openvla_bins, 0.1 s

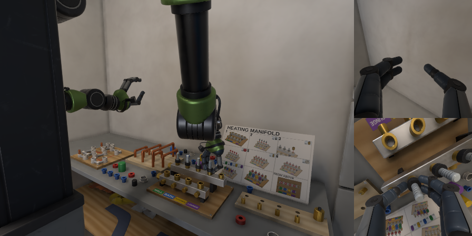R 153 231 843, -11 94 32, -54 -33 78, 21, tips 0 -19 144, 12 19 146, -12 19 146. L -169 -137 825, 51 -58 64, 26 81 52, 44, tips 0 31 145, 12 -30 147, -12 -30 147. Base. Camera 481, 0 -99 -17

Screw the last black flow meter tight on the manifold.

128 128 129 129 86 121 53 128 127 128 128 129 128 128 129 128 128 128 128 128 128 128 90 128 128 128 128 128 128 128 128 128 128 128 128
